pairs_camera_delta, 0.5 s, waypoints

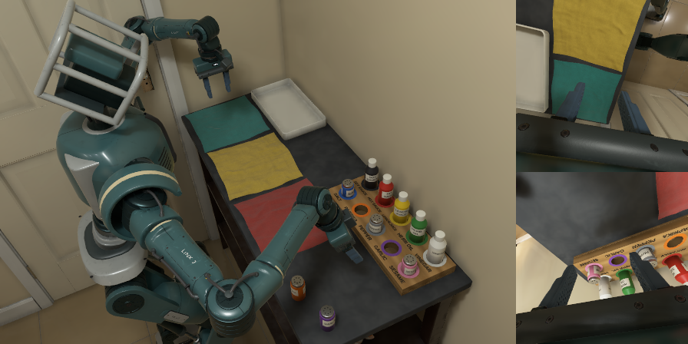R 228 177 1178, 51 55 66, -21 -66 72, 79. L -123 -255 1505, 12 72 69, -91 35 -20, 50. Base. Camera 1897, -11 -72 -69

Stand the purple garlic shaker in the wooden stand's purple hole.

R: position x=-41 y=+61 z=-54 rotation rx=-0.6 ry=+1.0 rz=+5.2 | L: position x=+0 y=+0 z=+0 | base forward=+0 left=+0 turn_left=+0.0
